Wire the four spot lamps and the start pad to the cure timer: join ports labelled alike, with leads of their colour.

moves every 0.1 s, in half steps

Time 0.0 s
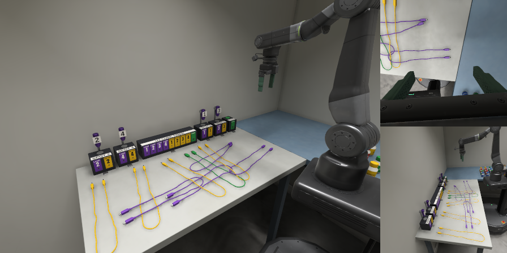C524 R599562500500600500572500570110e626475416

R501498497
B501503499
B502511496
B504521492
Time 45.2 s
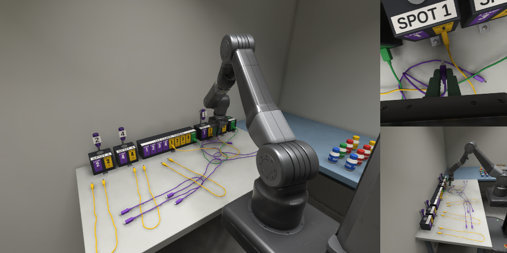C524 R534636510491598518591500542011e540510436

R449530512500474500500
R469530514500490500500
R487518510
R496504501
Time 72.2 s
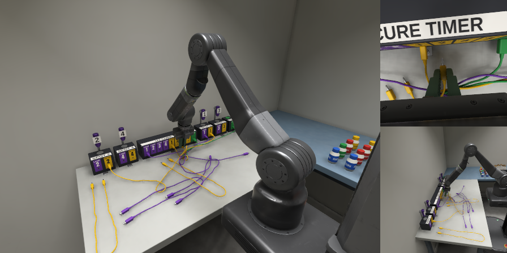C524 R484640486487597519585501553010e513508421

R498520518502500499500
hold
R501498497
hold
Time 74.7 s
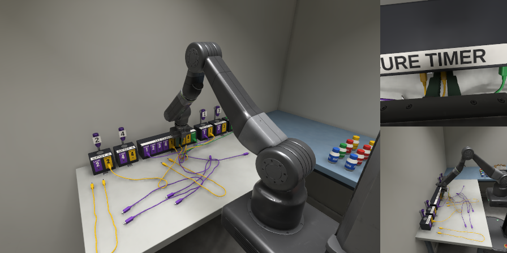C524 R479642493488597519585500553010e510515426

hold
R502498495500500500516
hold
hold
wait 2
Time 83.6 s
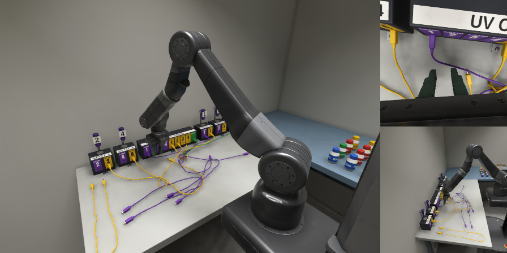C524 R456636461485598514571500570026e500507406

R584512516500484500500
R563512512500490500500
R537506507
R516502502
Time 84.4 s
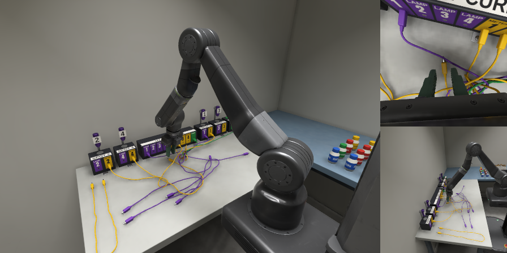C524 R470639464485598513565500576026e506505410

R502528499
R503534501
R502530499
R504522499
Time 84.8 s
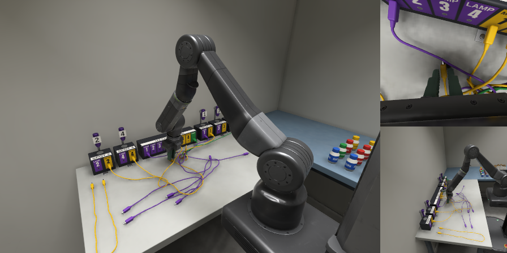C524 R470646464485598512564500577014e503510413

R502516499
hold
hold
R502498499500500500485
hold
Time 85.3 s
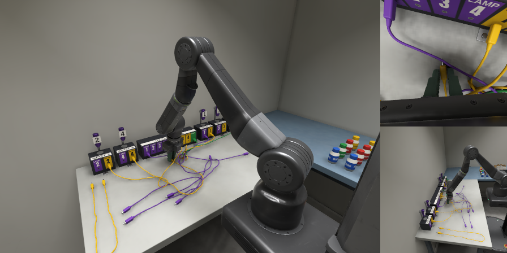C524 R470648464485598512564500577014e502511414

hold
hold
hold
hold
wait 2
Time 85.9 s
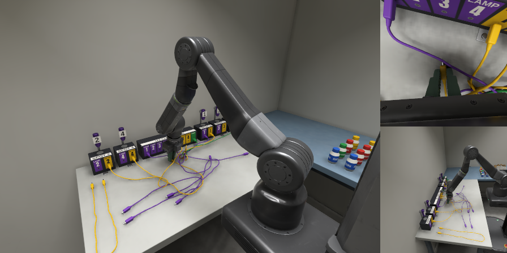C524 R470648464485598512564500577010e502511414

R508478499
R516454502500502500500
R522436511500506500500
R528432521500510500500
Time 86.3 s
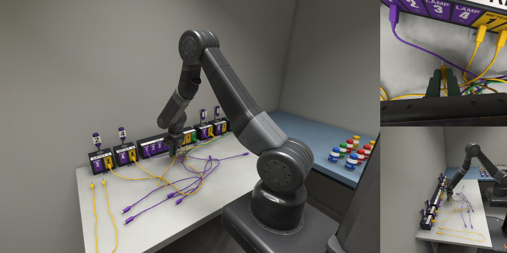C524 R473639465485598513566500575010e507505411

R541442538500514500500
R555460551500516500500
R571478564500520500500
R580490571499524498500
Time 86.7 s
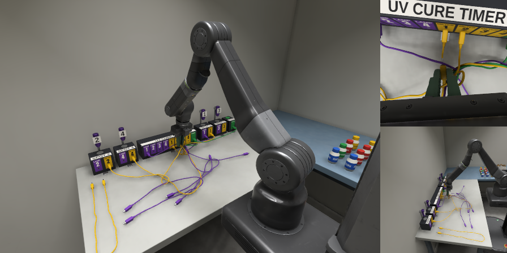C524 R484630476487598514575501567010e516501414

R578500570501522497500
R568508568502518499500
R555520562502516499500
R538532558504514499500
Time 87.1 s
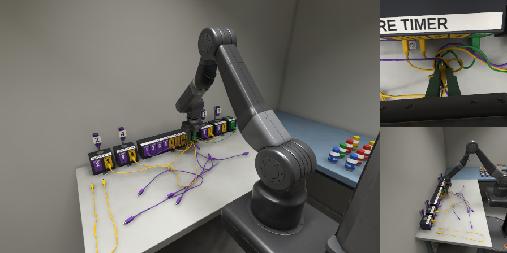C524 R497634489488598513582502557011e522505424

R521536548
R509534533
R506520521
R504506511
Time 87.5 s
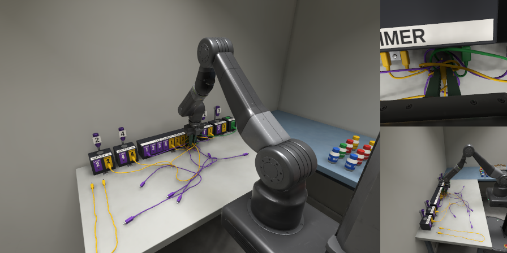C524 R499640496489598515584502554010e521512430

hold
hold
hold
hold
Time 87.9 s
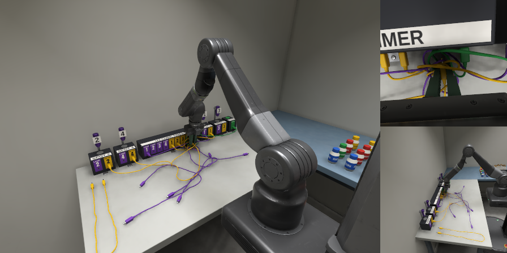C524 R499641497489598515584501554010e521512430

R501508493
R499514481
R503514471
R505508464
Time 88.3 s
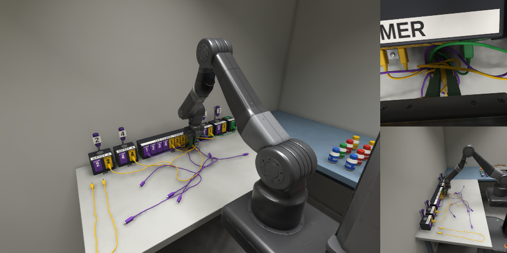C524 R499643493490598516585500553010e520512429

R508502460
R509500462
R509500462
R509502462
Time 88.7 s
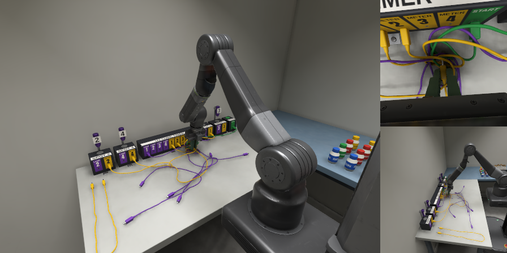C524 R501643485490598516585500553010e520508426

R509502464
R509500468
R507500480
hold
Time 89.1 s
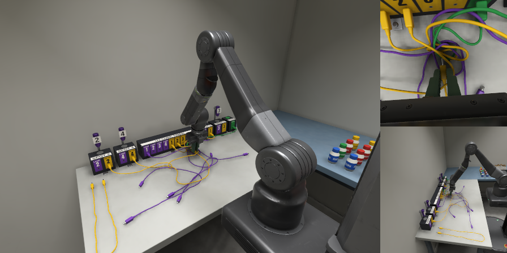C524 R502644479489598517585500553010e519506424

hold
hold
R490494491499480498500
R479488485500460500500
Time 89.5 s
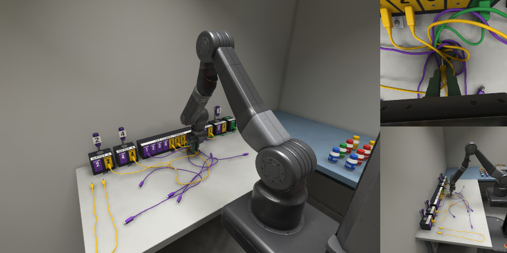C524 R502644478489598515581500558010e519506423

R472488483500446500500
R472492483500436500500
R473496485501432502500
R474496484501430502500
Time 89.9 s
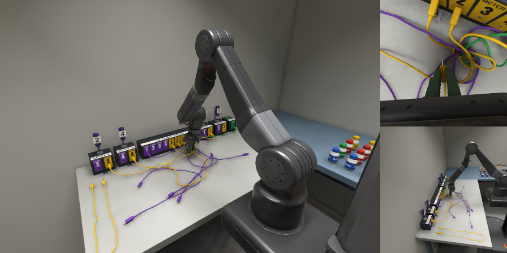C524 R495642475483598509547500588010e519506422

R474496484500430500500
R474498483500434500500
R474498483501444502500
R476494484499456503500
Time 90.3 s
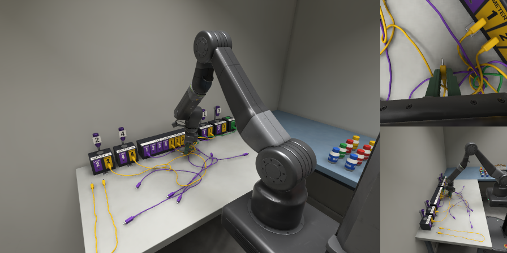C524 R489642472480598500499500600010e517507422

R483480490499474507500
R493466494498492516500
R500452496498500527500
R500444496495500536500
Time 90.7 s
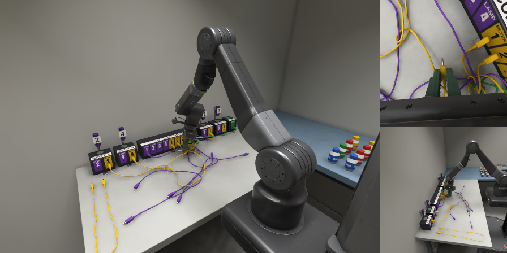C524 R487635470469595497488500599010e522503421

R498440494494500539500
R496440495495500536500
R497450497497500529500
R499462498497500519500
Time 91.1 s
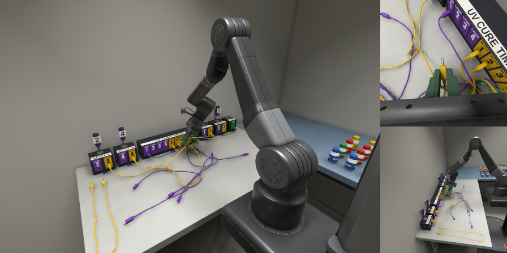C524 R486623469445583494488500599010e532497420

R499478498499500509500
hold
hold
hold
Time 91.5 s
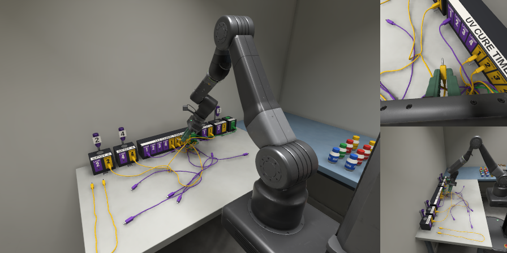C524 R486621469442581493488500599010e534497419

hold
R512490504499516498500
R522482511500534496500
R527478513501550493500
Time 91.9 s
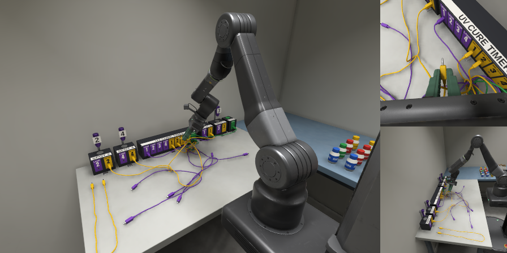C524 R488619471443582500501500600010e535494417

R526480516499560492500
R526484517497566493500
R526488517496566491500
R526492516496562491500
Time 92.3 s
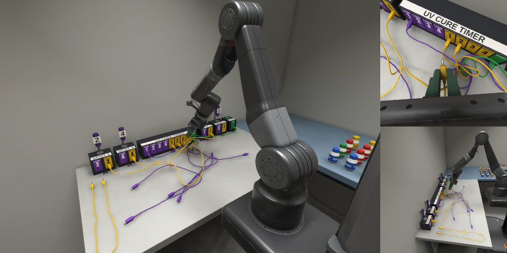C524 R494615475454586524547501588010e535489408

R523494515497556493500
R520494513498552494500
R522496513497550497500
R523498515497548497500
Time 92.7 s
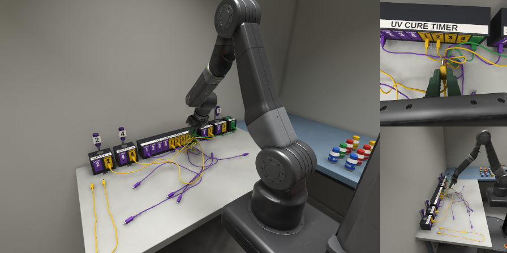C524 R499615478470588537578500562010e532488404

R522498517497544497500
R522498517497538497500
R529500519495532498500
R537506524492528497500
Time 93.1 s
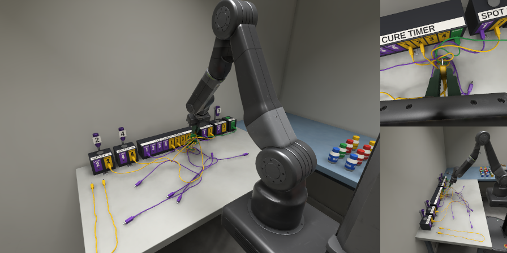C524 R503615482484590541593500537010e531489405

R545512532488530496500
R549516536481538495500
R548514535481538495500
R542512531484530498500
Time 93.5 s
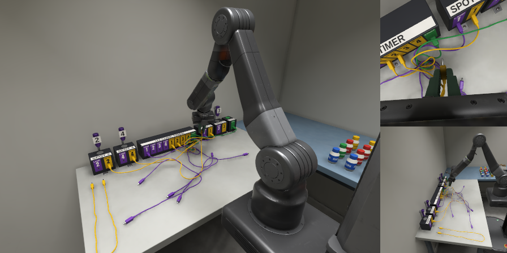C524 R513618490496595532599500512010e531493413

R530508520491518499500
R514504507497508499500
hold
hold
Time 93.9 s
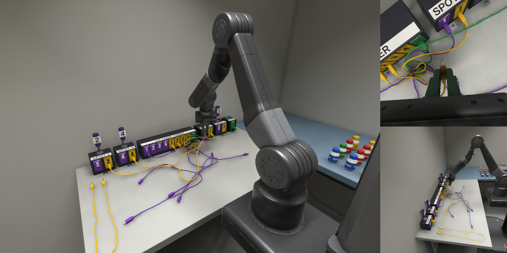C524 R518620493499596528600500503010e532495416

hold
R486504501498484501500
R472508505496468500500
R467512504493456499500
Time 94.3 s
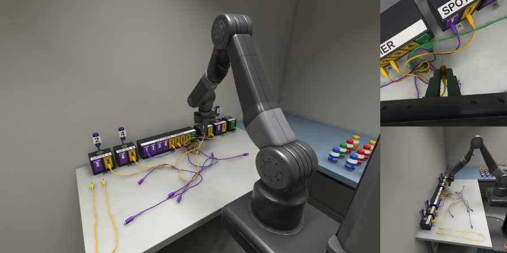C524 R514621493496596526599500515010e531496417

R467512504493446499500
R470512506493442499500
R470510506492440497500
R469510504494440496500
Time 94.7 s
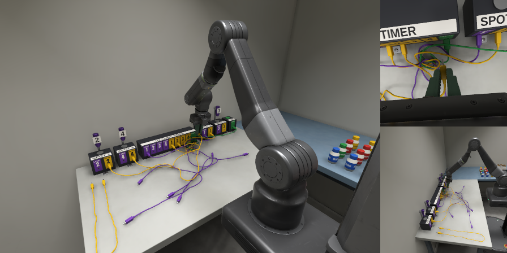C524 R507624495489598517583500555010e529500422

R471512503494440496500
R474514504496440495500
R474520504496442495500
R477530503498448494500
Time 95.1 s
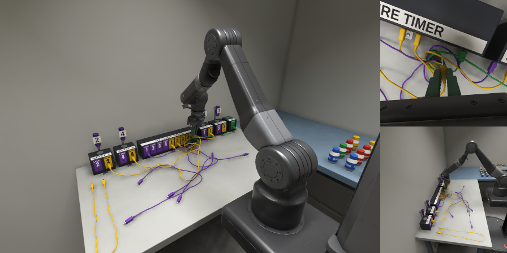C524 R501628496487599507551500586010e526506426

R486542501498456494500
R494554500499474496500
R498562501
R500556500
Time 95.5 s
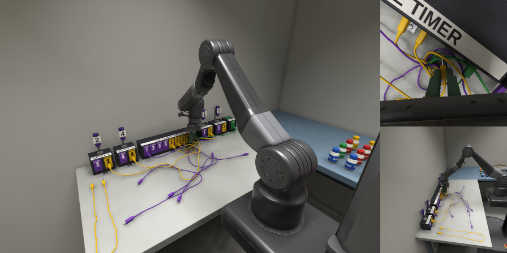C524 R499640497489599503531500595010e521514432

R499544496
R497524482
R495508465500498500500
R493500455
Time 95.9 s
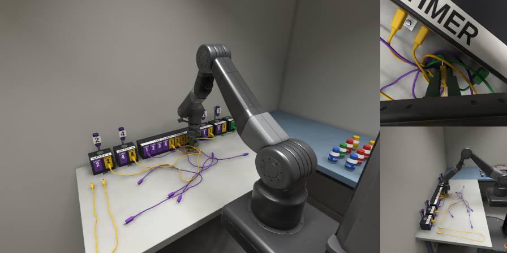C524 R498646493489599504531500595010e519516433

R492498452500500500500
R492498452
R492500452
R493500455
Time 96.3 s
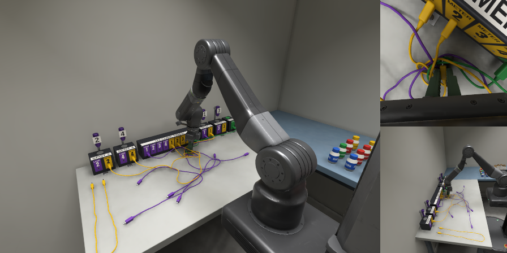C524 R496646483489599504531500595010e517512428

R498498462
R514498475
R532496489
R539494495
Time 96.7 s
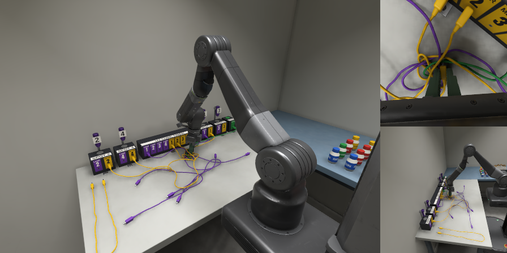C524 R499646478489599504531500595010e518509426

R535492497
R523494497
hold
hold
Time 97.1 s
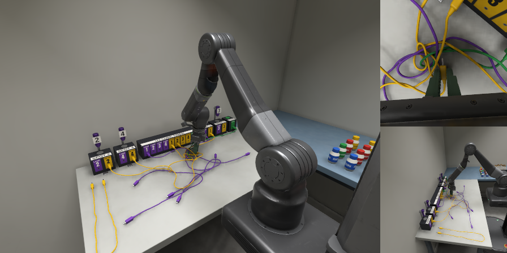C524 R504645477489599504531500595010e521508426

hold
hold
hold
hold
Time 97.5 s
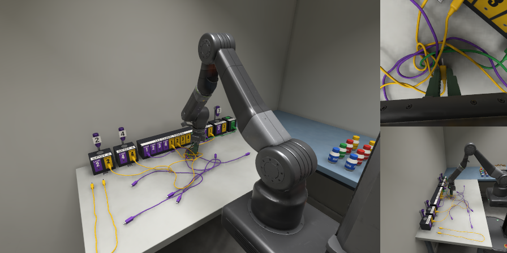C524 R504645478489599504531500595010e521508426

hold
hold
hold
hold
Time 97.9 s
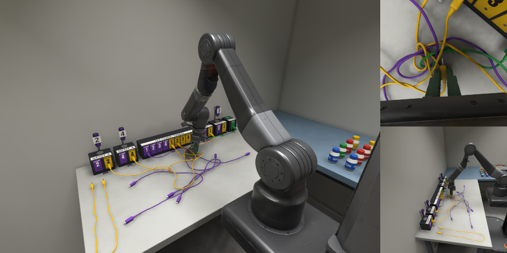C524 R504645478489599504531500595010e521508426

hold
hold
hold
hold
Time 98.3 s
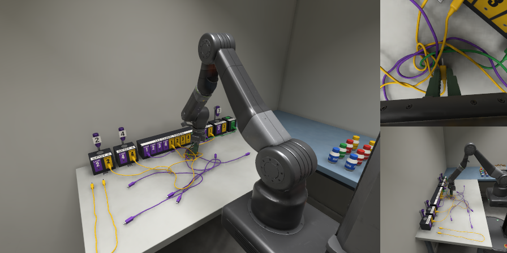C524 R504645478489599504531500595010e521508426

hold
hold
hold
hold
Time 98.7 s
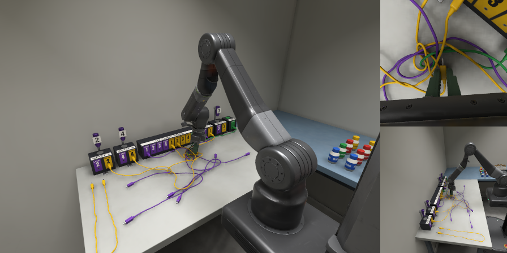C524 R504645478489599504531500595010e521508426

R504480500
R505458502500504500500
R506446509501520502500
R502446516501536504500
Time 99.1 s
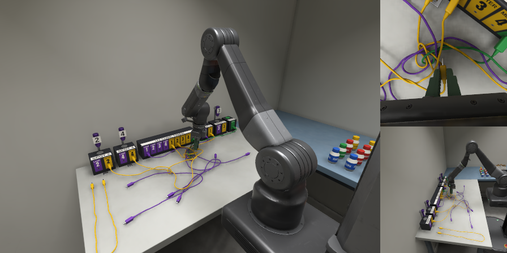C524 R504637479488599505537500593010e524504423

R498458529501546504500
R494472539503552503500
R492490544503554503500
R490504545504552505500
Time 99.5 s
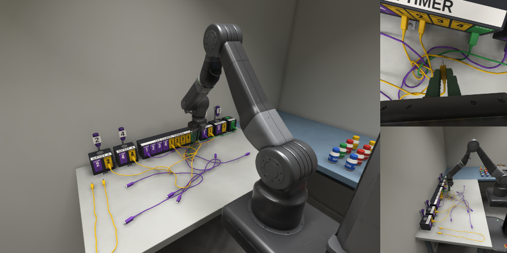C524 R503631487489599511569500572010e525502422

R488522546503542503500
R487536542503530501500
R488540530503518501500
R493534516
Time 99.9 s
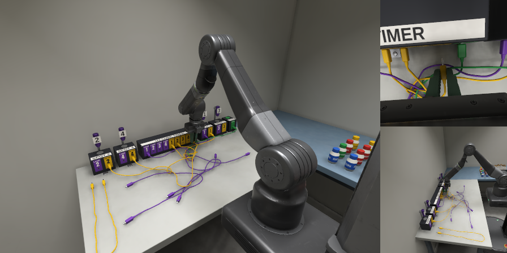C524 R500638496491598515585500553010e521510428

R498520505
hold
hold
hold
R495498509
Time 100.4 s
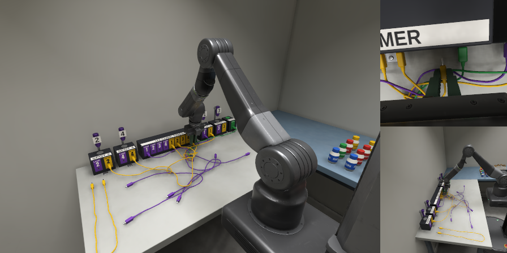C524 R500641497491598516585500553010e520512430

R488498518
R487498520
R488498518
R488498518
